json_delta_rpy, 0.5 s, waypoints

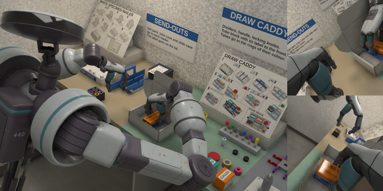R 671 -11 922, 0 4 -100, 3 100 4, 49, tips 21 22 153, 30 91 154, 6 91 154. L 631 233 1000, 7 -1 -100, -98 20 -7, 67, tips 21 -14 153, 30 -102 154, 6 -102 154. Base. Camera -387 -864 1963, 62 55 -56, 70 -72 7

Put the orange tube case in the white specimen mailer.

{"right": {"position": {"x": -0.4, "y": -0.1, "z": -32.9}, "rotation": {"roll": 0.0, "pitch": -0.2, "yaw": 0.0}, "grip": 0.29, "thumb": {"thumb_x": 0.9, "thumb_y": 14.9, "thumb_z": -2.1}, "index": {"index_x": -0.3, "index_y": -8.5, "index_z": -1.9}, "middle": {"middle_x": 0.1, "middle_y": -5.3, "middle_z": -1.2}}, "left": {"position": {"x": -0.2, "y": -0.3, "z": 0.5}, "thumb": {"thumb_x": 0.2, "thumb_y": 0.8, "thumb_z": 0.0}, "index": {"index_x": 0.0, "index_y": 0.5, "index_z": 0.0}, "middle": {"middle_x": 0.0, "middle_y": 0.2, "middle_z": 0.0}}, "base": {"forward": 0.1, "left": 0.0, "turn_left": 0.0}}
